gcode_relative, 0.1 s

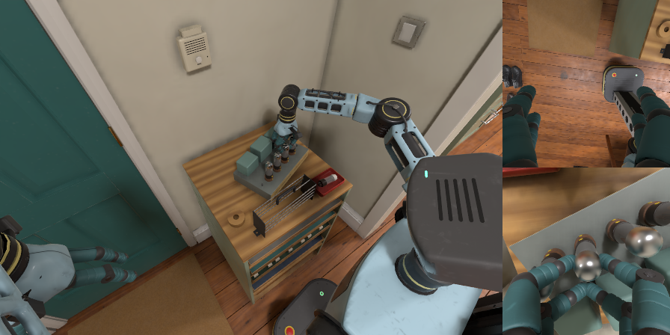R 576 -238 926, 1 4 -100, 23 97 4, 21, tips 18 -17 129, 19 20 130, -19 5 126, -19 -5 126. L 368 434 1227, 0 0 -100, 0 -100 0, 112, tips 19 66 131, 19 -66 131, -19 -66 131, -19 66 131. Base. Camera 141 282 1592, 50 -40 -77, -66 -75 -4

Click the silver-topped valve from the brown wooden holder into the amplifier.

T1 G91 G1 X0.3 Y-0.2 Z3.9 A0.0 B0.0 C0.0 S5.9
T2 G91 G1 X0.4 Y-0.3 Z0.0
